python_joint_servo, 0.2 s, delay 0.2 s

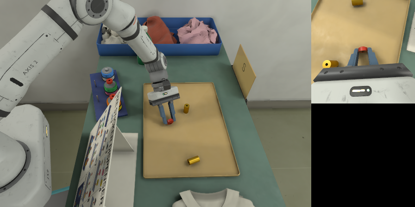R joints -24 57 93 -46 56 145, 597 90 22, 4 -63 -77, -100 -6 0, 26. Torso joints 489. Base. Camera 365 -398 720, 22 62 -75, 95 -32 1
arm.servo_j([-0.412, 0.995, 1.615, -0.799, 0.980, 2.537])
arm.gripper.move(0.026)
torso.move(0.489)
base.move(0.000, 0.000, 0.000)

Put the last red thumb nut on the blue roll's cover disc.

arm.servo_j([-0.303, 0.875, 1.717, -0.550, 0.715, 2.267])
arm.gripper.move(0.023)
